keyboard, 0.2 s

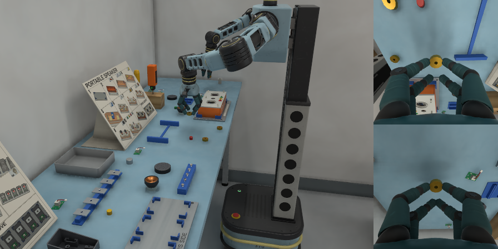R 116 493 1963, -14 99 5, -27 1 -96, 20, tips 19 -17 131, 19 19 131, -19 6 130, -19 -6 130. L 14 508 1384, 4 99 13, -97 0 26, 20, tips 19 19 131, 19 -18 131, -19 -12 130, -19 15 129. Base. Camera 597, 0 39 92, 100 1 0

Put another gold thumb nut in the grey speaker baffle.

R> d1 x15 L> d16 r4 w46 x15
